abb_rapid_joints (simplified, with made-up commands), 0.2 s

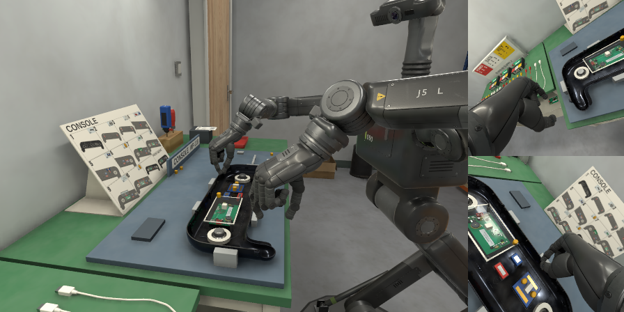R joints 83 33 -78 104 -128 78 -122, 531 -71 97, 0 0 -100, 98 22 0, 0, tips 14 42 123, 18 54 125, 7 44 68, -10 41 60, -22 40 54. L joints -19 112 26 128 76 -56 58, 421 313 166, 0 0 -100, -100 0 0, 24, tips 15 -19 124, 15 -74 125, 6 -43 74, -10 -40 66, -21 -39 59. Torso joints 272. Base. Camera 501 761 428, -1 -95 -32, -100 1 1
T_ROB_R: MoveAbsJ [82.5,33.3,-77.6,104.1,-128.0,77.5,-122.1], v10, fine, tool0;
T_ROB_R: g_MoveTo 0.0;
T_ROB_R: Set_thumb [13.9,42.3,123.4];
T_ROB_R: Set_index [17.7,53.6,125.4];
T_ROB_R: Set_middle [6.8,44.3,67.5];
T_ROB_R: Set_ring [-10.2,41.4,60.2];
T_ROB_R: Set_little [-21.8,40.2,54.4];
T_ROB_L: MoveAbsJ [-18.8,111.8,25.8,128.4,75.7,-55.8,58.0], v10, fine, tool0;
T_ROB_L: g_MoveTo 24.5;
T_ROB_L: Set_thumb [15.3,-19.3,124.2];
T_ROB_L: Set_index [15.1,-74.3,125.0];
T_ROB_L: Set_middle [6.3,-43.3,74.0];
T_ROB_L: Set_ring [-9.9,-39.9,66.0];
T_ROB_L: Set_little [-21.5,-38.9,59.4];
Set_torso [271.7];
Set_base [0.0,0.0,0.0];

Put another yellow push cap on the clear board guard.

T_ROB_R: MoveAbsJ [82.5,33.0,-77.6,104.0,-128.1,77.6,-122.0], v400, fine, tool0;
T_ROB_R: Set_thumb [14.7,45.3,122.5];
T_ROB_R: Set_index [17.3,50.4,124.4];
T_ROB_R: Set_middle [6.8,44.3,67.6];
T_ROB_R: Set_ring [-10.4,41.5,59.5];
T_ROB_R: Set_little [-20.8,40.2,53.7];
T_ROB_L: MoveAbsJ [-18.7,111.5,25.6,128.3,75.6,-55.9,57.7], v400, fine, tool0;
T_ROB_L: g_MoveTo 24.6;
T_ROB_L: Set_thumb [14.9,-18.7,124.2];
T_ROB_L: Set_index [14.6,-73.9,124.8];
T_ROB_L: Set_middle [6.2,-43.3,74.1];
T_ROB_L: Set_ring [-9.9,-40.0,66.2];
T_ROB_L: Set_little [-21.3,-39.5,58.5];
Set_base [-4.0,-19.5,-5.4];
